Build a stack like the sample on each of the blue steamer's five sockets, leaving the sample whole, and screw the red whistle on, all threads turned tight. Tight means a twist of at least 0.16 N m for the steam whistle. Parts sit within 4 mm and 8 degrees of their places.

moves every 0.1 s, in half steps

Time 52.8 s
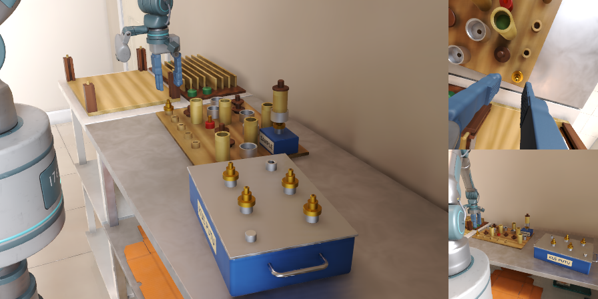C525 R452620611500600500410500457042e411488557

hold
R497496497
hold
hold
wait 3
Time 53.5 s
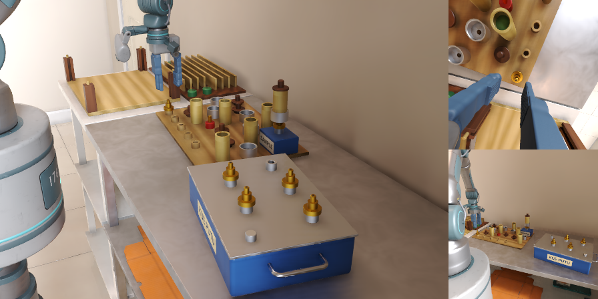C525 R452620611500600500410500457042e411488557

R499508497
R497524497
R497548497
R499562497
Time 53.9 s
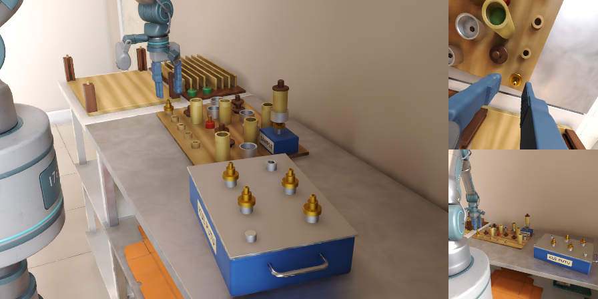C525 R452628611500600500410500457042e413491559

R498562499
R498550499
R501532498
R503514499
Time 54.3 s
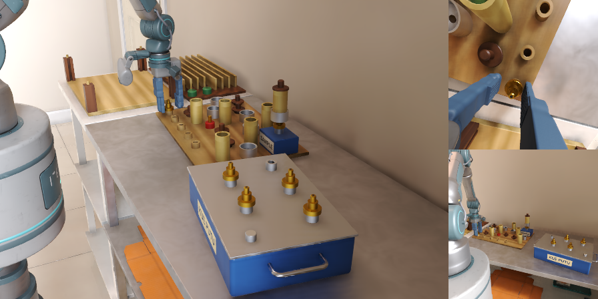C525 R453638611500600500410500457042e416498564

R503502499
hold
R498498499
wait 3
R499498497500500500460
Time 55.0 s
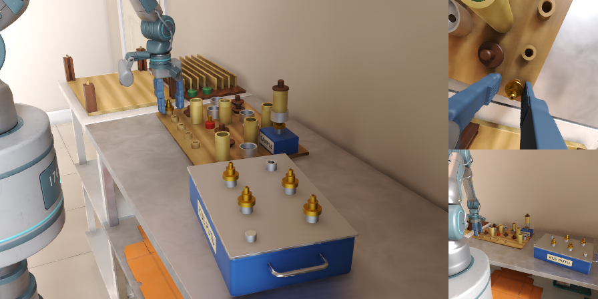C525 R453638611500600500410500457042e417498564

hold
hold
hold
hold
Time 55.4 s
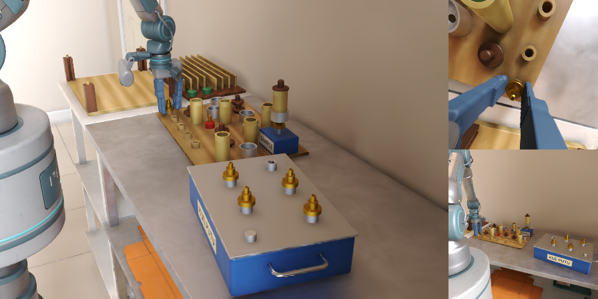C525 R453639611500600500410500457030e417499564

hold
R497486497
R497470497
R501442492
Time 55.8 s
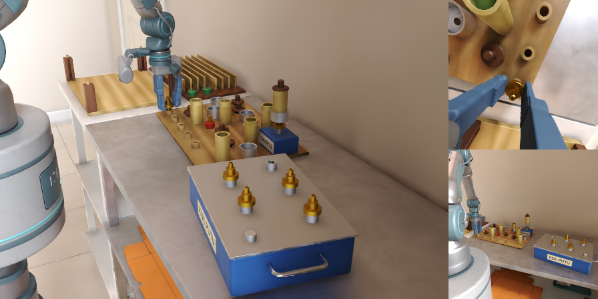C525 R453635611500600500410500457030e416497563

R509414480
R522404455500502500500
R537418424500510500500
R552444400500516500500
